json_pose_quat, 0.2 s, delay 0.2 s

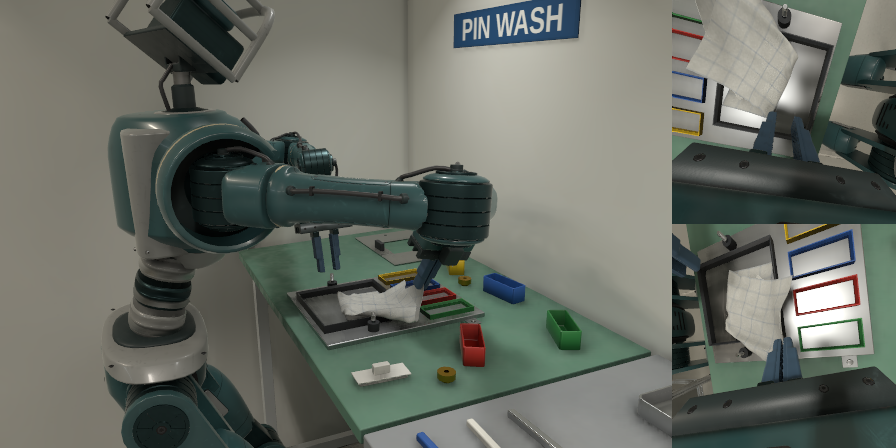R 424 -106 84, -22 38 -90, 97 8 -21, 2. L 286 37 93, 1 -23 -97, -100 0 -1, 22. Base. Camera -64 -991 484, 33 91 -27, 94 -35 -4
{"right": {"position": [0.424, -0.106, 0.084], "rotation": [0.219, -0.676, -0.701, -0.061], "gripper": 0.002}, "left": {"position": [0.286, 0.037, 0.093], "rotation": [0.079, 0.702, -0.702, 0.087], "gripper": 0.022}, "base": [0.000, 0.000, 0.000]}

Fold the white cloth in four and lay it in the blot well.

{"right": {"gripper": 0.000}, "left": {"position": [0.305, 0.037, 0.096], "rotation": [0.101, 0.703, -0.701, 0.067], "gripper": 0.023}}
